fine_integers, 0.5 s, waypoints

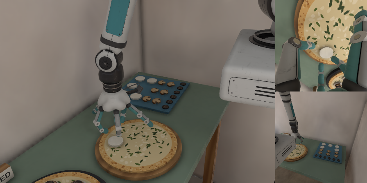R 500 122 71, 0 0 -100, -4 100 0, 63, tips 0 -39 141, 112 -36 130, 24 32 142, -23 32 142, -113 -37 129. Base. Camera 107 694 574, 41 -78 -47, -89 -45 -5
50033,12152,7084,-634,31398,56,6315,0,-3894,14147,11214,-3640,12964,2360,3223,14171,-2345,3221,14162,-11291,-3671,12905,0,0,0

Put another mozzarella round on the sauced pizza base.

54712,-5674,9134,-362,31410,-41,6306,0,-3914,14134,11229,-3659,12948,2289,3206,14165,-2342,3209,14170,-11307,-3687,12934,-1,-3,1
